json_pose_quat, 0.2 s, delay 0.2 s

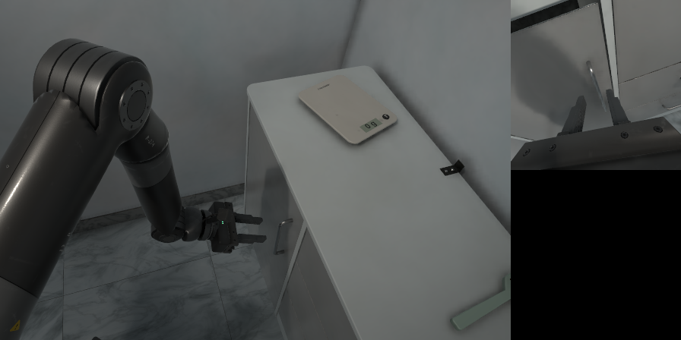R 611 -110 221, 56 -72 -41, -79 -61 -1, 39. Camera 234 -256 983, 56 25 -79, 46 -89 5
{"arm": {"position": [0.611, -0.110, 0.221], "rotation": [0.238, 0.753, -0.374, 0.487], "gripper": 0.039}}

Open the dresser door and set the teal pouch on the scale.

{"arm": {"position": [0.634, -0.149, 0.201], "rotation": [0.240, 0.752, -0.375, 0.486]}}
